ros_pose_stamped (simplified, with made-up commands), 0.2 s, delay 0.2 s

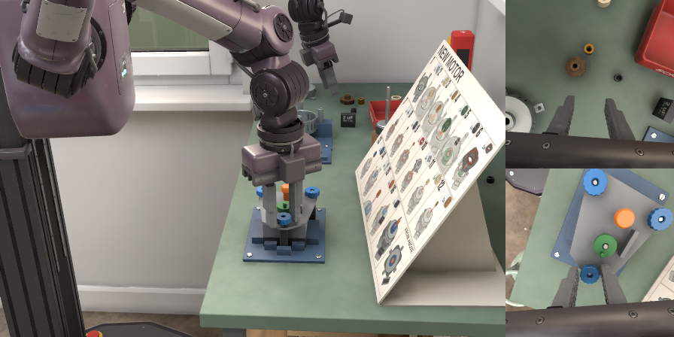R 409 -313 69, 0 0 -100, 92 39 0, 29. L 567 331 58, 29 6 -96, 22 -98 1, 40. Base. Camera 363 -1192 571, 0 90 -43, 100 -2 -4
right_pose: {position: {x: 0.4088, y: -0.3130, z: 0.0694}, orientation: {x: 0.552, y: 0.834, z: 0.000, w: 0.001}}
right_gripper: {position: 0.0294}
left_pose: {position: {x: 0.5667, y: 0.3307, z: 0.0577}, orientation: {x: -0.983, y: -0.108, z: -0.149, w: 0.014}}
left_gripper: {position: 0.0397}
base: {forward: 0.0000, left: 0.0000, turn_left: 0.000}

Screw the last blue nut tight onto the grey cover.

right_pose: {position: {x: 0.4089, y: -0.3124, z: 0.0698}, orientation: {x: 0.512, y: 0.859, z: 0.000, w: 0.001}}
right_gripper: {position: 0.0004}
left_pose: {position: {x: 0.5666, y: 0.3309, z: 0.0577}, orientation: {x: -0.983, y: -0.108, z: -0.149, w: 0.013}}
base: {forward: -0.0001, left: 0.0001, turn_left: 0.000}
